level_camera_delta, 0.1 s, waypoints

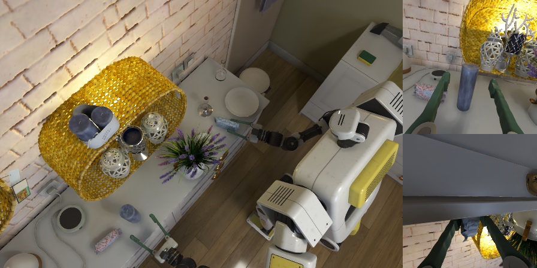R 226 1449 662, -94 4 33, -31 24 -92, 41. L -198 1305 108, -75 5 66, 66 -1 75, 100. Camera 2285, 4 92 39, 100 -4 0

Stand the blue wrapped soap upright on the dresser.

R500500500501500499491 L501499501
